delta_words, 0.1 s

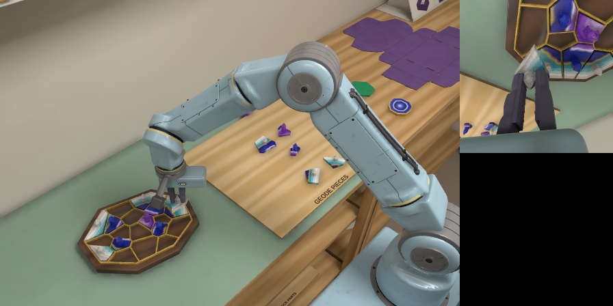R -134 779 682, 1 100 0, -100 1 1, 12. Base. Camera 884, 0 68 73, 100 0 0

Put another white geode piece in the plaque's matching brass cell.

R left 17 down 5 near 44 cw 8 close 5 B500500500
